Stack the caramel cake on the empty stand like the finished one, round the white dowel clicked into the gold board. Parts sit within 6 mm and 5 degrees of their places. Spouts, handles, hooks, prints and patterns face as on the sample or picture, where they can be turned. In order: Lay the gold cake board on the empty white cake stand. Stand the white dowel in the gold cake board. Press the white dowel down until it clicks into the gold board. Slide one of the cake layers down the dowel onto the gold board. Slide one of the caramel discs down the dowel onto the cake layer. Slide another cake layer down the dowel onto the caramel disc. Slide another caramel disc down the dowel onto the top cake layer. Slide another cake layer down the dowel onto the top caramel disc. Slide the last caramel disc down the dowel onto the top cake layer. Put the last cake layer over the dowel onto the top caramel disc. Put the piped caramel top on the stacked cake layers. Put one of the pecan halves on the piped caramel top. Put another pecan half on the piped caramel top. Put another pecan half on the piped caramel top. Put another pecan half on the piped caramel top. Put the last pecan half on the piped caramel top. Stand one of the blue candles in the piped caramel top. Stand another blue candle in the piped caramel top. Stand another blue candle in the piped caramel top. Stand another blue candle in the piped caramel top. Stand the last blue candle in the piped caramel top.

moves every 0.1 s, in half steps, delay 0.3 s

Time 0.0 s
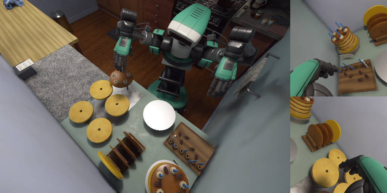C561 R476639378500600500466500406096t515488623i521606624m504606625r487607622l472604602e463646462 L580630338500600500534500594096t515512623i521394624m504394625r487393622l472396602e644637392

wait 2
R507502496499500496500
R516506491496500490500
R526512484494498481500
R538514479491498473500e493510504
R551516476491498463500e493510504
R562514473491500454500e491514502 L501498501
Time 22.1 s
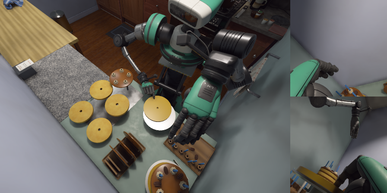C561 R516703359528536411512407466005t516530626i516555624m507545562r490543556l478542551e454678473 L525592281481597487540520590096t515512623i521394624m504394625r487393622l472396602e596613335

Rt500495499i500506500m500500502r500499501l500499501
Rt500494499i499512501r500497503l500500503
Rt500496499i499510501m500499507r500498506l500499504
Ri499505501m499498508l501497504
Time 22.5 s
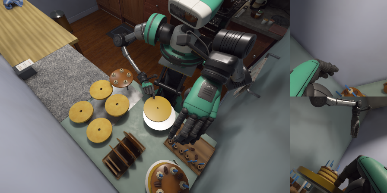C561 R516703359528537411512407465009t516528625i517559624m507545563r490542556l478542551e454678473 L525592281481597487540520590096t515512623i521394624m504394625r487393622l472396602e596613335

Rt499501500m499499508r500500503l501498505
R497500511m500500502r500500502
R493502525m500500502r500500502
R488508540m500500502r500500502l500500502
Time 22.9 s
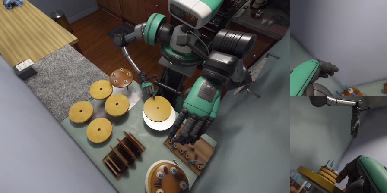C561 R516703359528537411512407465017t516524624i515568626m506543571r490540562l478539556e454678473 L525592281481597487540520590096t515512623i521394624m504394625r487393622l472396602e596613335

R486514547r500500502
R490518539r500500502
R493520525
R497514511
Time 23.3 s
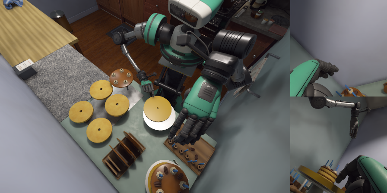C561 R514705366528537411512407465016t515525625i515568626m506543574r490540565l478539559e452673478 L525592281481597487540520590096t515512623i521394624m504394625r487393622l472396602e596613335

hold
hold
hold
hold
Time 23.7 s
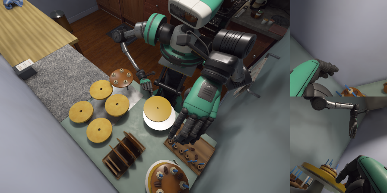C561 R513707370528537411512407465016t515525625i515568626m506543574r490540566l478539560e452672479 L525592281481597487540520590096t515512623i521394624m504394625r487393622l472396602e596613335

R502498496
R505498490
R508498479
R511500471499502499500
R512500468
R512500465500500500500
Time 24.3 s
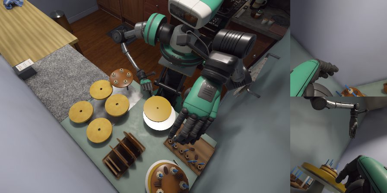C561 R514707367528537412512407465016t515525625i515568626m506543574r490540566l478539560e453674478 L525592281481597487540520590096t515512623i521394624m504394625r487393622l472396602e596613335

R509498465
R509498468i499500500
R508498476
R505500485
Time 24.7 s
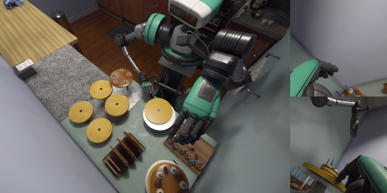C561 R516707360528537411511407465016t515525625i515568626m506543574r490540566l478539560e455679473 L525592281481597487540520590096t515512623i521394624m504394625r487393622l472396602e596613335

hold
hold
hold
hold
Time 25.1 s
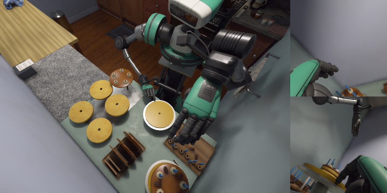C561 R517707357528537411512407465016t515525625i515568626m506543574r490540566l478539560e456682471 L525592281481597487540520590096t515512623i521394624m504394625r487393622l472396602e596613335

hold
hold
R501500501
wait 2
R500500500
hold
Li499500500m500507500r500502500
Li497500500m500533494r500520501l501508504
Li495500500m501555473r501551487l503537506
Li495500500m502550457r502562458l507561486
Lm502527461r502542447l506553460
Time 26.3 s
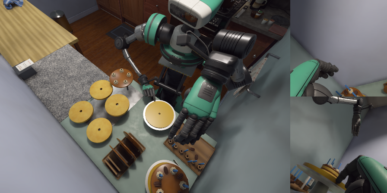C561 R517707357528537411511407465016t515525625i515568626m506543574r490540566l478539560e456682471 L525592281481597487540520590096t515512623i520394624m504406625r487399622l472397603e596613335

Lm501508478r502515463l505526456
Lm500502493r501501486l501504474
Lm500501495l500500492
Lr500500498l500500498
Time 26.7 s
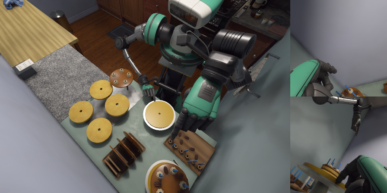C561 R517707357528537411511407465016t515525625i515568626m506543574r490540566l478539560e456682471 L525592281481597487540520590072t515512623i515395624m506456580r490460572l479462572e596613335

Lr500500498l500500498
R500500506 Lr500500498
R496500514 Lr500500498l500500498
R493500528 Ll500500498
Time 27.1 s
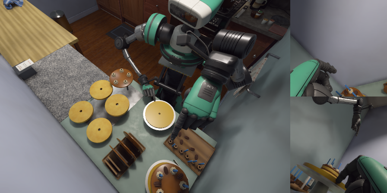C561 R517707357528537411511407465016t515525625i515568626m506543574r490540566l478539560e456682471 L525592281481597487540520590072t515512623i515395624m506457575r490460568l479461563e596613335

R489498542 L501502501
R486498545 L506516503500496500500
R490498539 L511538503500490497500t500498501i500506502l500500499
R495500524 L517566506500486494500t500493502i500513502
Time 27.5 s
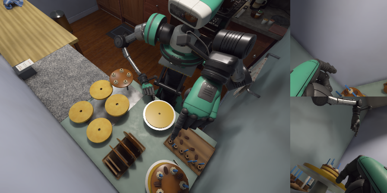C561 R516707362528537411511407465016t515525625i515568626m506543574r490540566l478539560e454678474 L525592281481597487540520590072t515512623i515395624m506457575r490460567l479461560e596613335

L521588508502482493500t500488501i500516501
R500500500 L522602510502482493500t500487501i500512500
L519604512503482494500i500509500e542560484
L519604515505484493500i500511500
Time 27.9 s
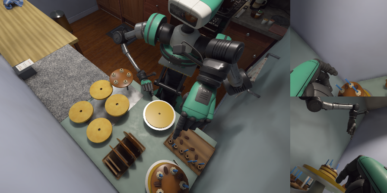C561 R514707368528537411511407465016t515525625i515568626m506543574r490540566l478539560e453674478 L529605282485598485532519593059t515506625i515408626m506457575r490460566l478461560e602622331

L519604515505484493500i500511500
L518602514505486493500t500498498i500511500
L519604512505486493500t500493499i500512500
L518604514505486493500t500490500i500511500
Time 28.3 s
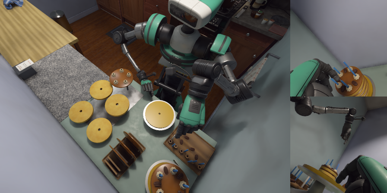C561 R514707367528537411512407465016t515525625i515568626m506543574r490540566l478539560e453674478 L533627285491598485521516596042t515496625i515421626m506457575r490460566l478461560e610635328

L518604514505486493500t500489500i500506500e530542503
L518604514505486493500t500489500i500503500
L521604514503486494500t500489500
L521604514504486496500t500489500
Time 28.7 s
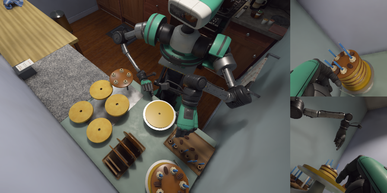C561 R514707367528537411512407465016t515525625i515568626m506543574r490540566l478539560e453674478 L537649288496599487511513599027t515487625i515433626m506457575r490460566l478461560e616645328

L522602512504486496500t500496499i500507498m500500499r500499499
L523602514504486496500t500499500i500501500r500499500
L523598514506486497500t500499500i500501500e525532513
L521578511504488499500t500489498i501508498m500500499r500500499l501499499
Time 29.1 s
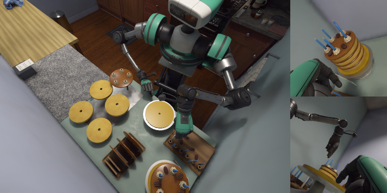C561 R514707367528537411512407465016t515525625i515568626m506543574r490540566l478539560e453674478 L541670291501599490501510599014t515475624i515435625m506457574r490460566l478461560e621655330

L515554508503492500500t500499500i500499500m500500501r499500500l501500500
L510530505t499499500
L504510502500498500500t500502501i499494501
L500500500
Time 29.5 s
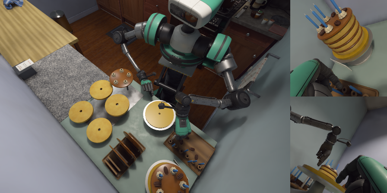C561 R514707367528537411512407465016t515525625i515568626m506543574r490540566l478539560e453674478 L545687293502600493493507599005t515469623i516441624m506457573r490460566l479461559e626661332

Lr501500500
hold
hold
hold
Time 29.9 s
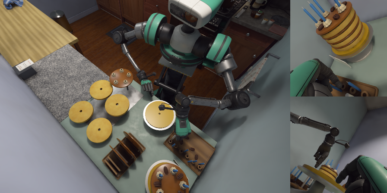C561 R514707367528537411511407465016t515525625i515568626m506543574r490540566l478539560e453674478 L546689293502600493492507599010t515471624i515435625m506457575r490460566l479461560e626661333

L500498500
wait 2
L499510501501500499500
L500522503
L501536501500500497500
L501540499t500497500i500502500
L500534500t500495500i500504500
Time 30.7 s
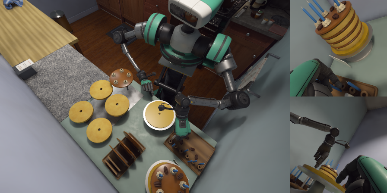C561 R514707367528537411512407465016t515525625i515568626m506543574r490540566l478539560e453674478 L546691293503600494492507599010t515471624i515435625m506457575r491460566l479461560e626662333

L500522500t500495500i500504500
Lt500495500i501505500
L500504500t500495500i501505500
Lt500495500i501505500
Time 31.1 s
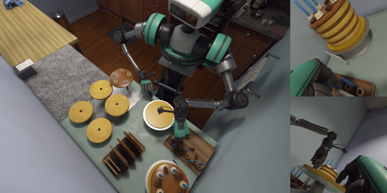C561 R514707367528537411512407465016t515525625i515568626m506543574r490540566l478539560e453674478 L546697293504600493492507599005t515467624i515439625m506457575r491460566l479461560e626664334

Lt500499500i500502500
Lt500495498i500505498m500500499r499500499
Lt501490496i501509496m500500497r500500497l500500498
Lt501487495i502512495
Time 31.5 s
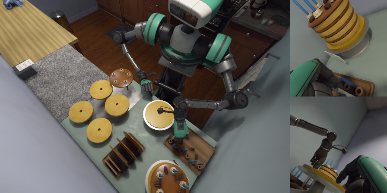C561 R514707368528537411512407465016t515525625i515568626m506543574r490540566l478539560e453674478 L546698293504600493492507599000t515464625i516442626m506457575r491460566l479461560e626665334

L500498500m500500497r500500497l501500497
L501490501m500500497r500500497
L499478501m500500497l501499497
L499462501m500500497r500500497
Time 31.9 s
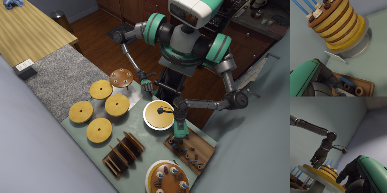C561 R514707367528537411512407465016t515525625i515568626m506543574r490540566l478539560e453674478 L546698293504600493492507599000t515463624i516443625m506456572r490460563l479461557e626665334

L497448503500502500500e495478491
L488434514500510500500m500500497r500500497l500500498e492472488
L476426530500518500500
L465430551500526500500m500500497r499499498l500500498
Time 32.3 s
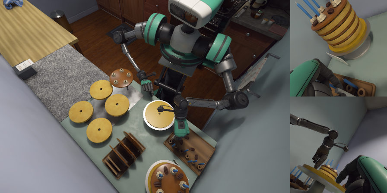C561 R514707367528537411511407465016t515525625i515568626m506543574r490540566l478539560e453674478 L545691294504600493493507599000t515463624i516443625m506456568r491460560l480460554e626662333

L460440563500530500500
L461458570501530499500m500500497r499499498l500499499
L464472573501528499500
L465486575500528500500
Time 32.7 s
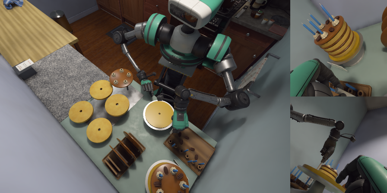C561 R514707367528537411512407465016t515525625i515568626m506543574r490540566l478539560e453674478 L539677303503600492510508599000t515463624i516443625m506456565r490459558l479460552e622658331

L465494575500528500500m500499499r500498499l500499499e480500499
L465504575501528501500e479502500
L468508569501524501500e479504500
L476512551501518499500
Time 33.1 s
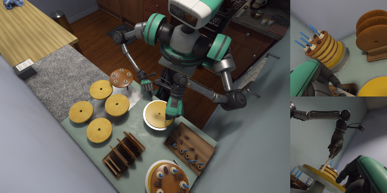C561 R514707367528537411512407465016t515525625i515568626m506543574r490540566l478539560e453674478 L531673318502600492530507595000t515463624i516443625m506456563r490458556l478459551e617658330

L484508530501512499500
L492504515
L498502504501502501500
hold
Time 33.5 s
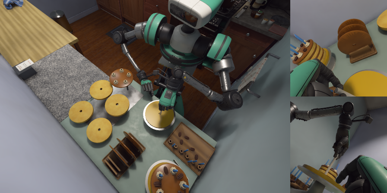C561 R514707367528537411511407465016t515525625i515568626m506543574r490540566l478539560e453674478 L526675329501600492542507590000t515463624i516443625m507455563r490457556l478458551e613658330

L501498499
hold
L500500500497500500500
L501504501
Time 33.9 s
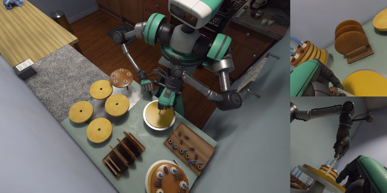C561 R514707367528537411512407465016t515525625i515568626m506543574r490540566l478539560e453674478 L526675329500600493543507590000t515463624i516443625m507455563r490457556l478458551e613659330

L501510501
L501514501
L500514500
L500510500
hold
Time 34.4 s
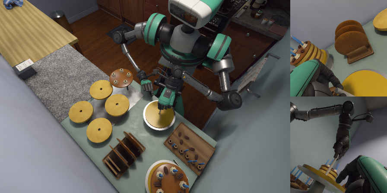C561 R514707367528537411512407465016t515525625i515568626m506543574r490540566l478539560e453674478 L526677330500600491543508590000t515463624i516443625m507455563r490457556l478458551e614659331

hold
hold
L500504500t502482493i503518492m500500501
L500508500t503476490i505524489
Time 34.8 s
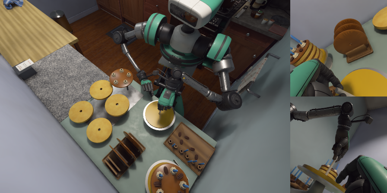C561 R514707368528537411512407465016t515525625i515568626m506543574r490540566l478539560e453674478 L526678330500600491543508590000t515463624i516443625m507455563r490457556l478458551e614660331

L500512500t503475490
L500512500i505524489m500500499
L500512500
hold
hold
